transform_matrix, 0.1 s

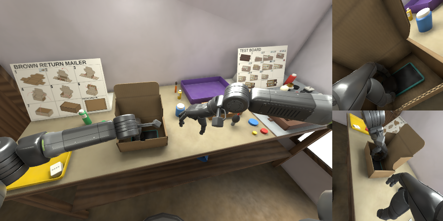R 422 -214 116, 0 0 -100, 71 70 0, 74, tips 15 2 124, 24 91 126, 6 91 125, -10 40 66, -22 39 59. L 499 19 26, 0 0 -100, -100 6 0, 42, tips 15 -18 124, 24 -76 125, 7 -76 125, -10 -43 56, -22 -42 51. Base. Camera 115 -21 541, 70 -18 -69, -23 -97 2
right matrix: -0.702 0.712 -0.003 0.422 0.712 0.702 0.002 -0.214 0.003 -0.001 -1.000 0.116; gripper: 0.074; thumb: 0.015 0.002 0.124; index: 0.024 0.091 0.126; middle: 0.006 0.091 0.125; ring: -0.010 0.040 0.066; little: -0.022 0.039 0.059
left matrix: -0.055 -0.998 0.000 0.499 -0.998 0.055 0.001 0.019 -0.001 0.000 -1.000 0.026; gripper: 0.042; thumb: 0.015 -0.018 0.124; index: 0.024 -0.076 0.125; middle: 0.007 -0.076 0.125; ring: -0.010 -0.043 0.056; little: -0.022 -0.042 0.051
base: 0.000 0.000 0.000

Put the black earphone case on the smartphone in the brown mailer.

right matrix: -0.702 0.712 -0.003 0.422 0.712 0.702 0.001 -0.214 0.003 -0.001 -1.000 0.116; little: -0.021 0.039 0.059
left gripper: 0.047; thumb: 0.015 -0.016 0.124; index: 0.024 -0.079 0.125; middle: 0.007 -0.079 0.125; ring: -0.011 -0.043 0.055
